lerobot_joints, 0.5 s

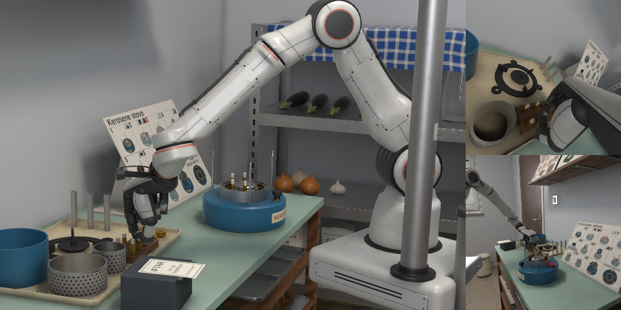R joints -53 25 108 -71 56 97, 514 386 42, 6 -1 -100, 95 -32 6, 0, tips 25 52 154, 26 78 156, 9 61 96, -14 57 86, -30 57 77. Torso joints 457. Base. Camera -789 1433 607, 68 -70 -21, -72 -70 2
{"j1.pos": -53.4, "j2.pos": 25.4, "j3.pos": 108.2, "j4.pos": -71.3, "j5.pos": 55.6, "j6.pos": 97.5, "grip.pos": 0, "thumb_x.pos": 24.7, "thumb_y.pos": 52.5, "thumb_z.pos": 154.1, "index_x.pos": 26.4, "index_y.pos": 77.9, "index_z.pos": 156.2, "middle_x.pos": 9.2, "middle_y.pos": 61.3, "middle_z.pos": 95.9, "ring_x.pos": -13.7, "ring_y.pos": 57.0, "ring_z.pos": 85.5, "little_x.pos": -29.7, "little_y.pos": 56.6, "little_z.pos": 76.9, "t1.pos": 457.3, "forward.pos": 0.0, "left.pos": 0.0, "turn_left.pos": 0.0}

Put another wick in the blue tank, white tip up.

{"j1.pos": -47.6, "j2.pos": 13.5, "j3.pos": 115.9, "j4.pos": -65.8, "j5.pos": 54.0, "j6.pos": 90.9, "grip.pos": 0, "thumb_x.pos": 25.7, "thumb_y.pos": 59.5, "thumb_z.pos": 151.8, "index_x.pos": 27.3, "index_y.pos": 72.4, "index_z.pos": 153.6, "middle_x.pos": 9.3, "middle_y.pos": 62.4, "middle_z.pos": 90.4, "ring_x.pos": -14.6, "ring_y.pos": 58.5, "ring_z.pos": 80.3, "little_x.pos": -30.1, "little_y.pos": 58.2, "little_z.pos": 72.8, "t1.pos": 457.3, "forward.pos": 0.1, "left.pos": -0.1, "turn_left.pos": 0.0}
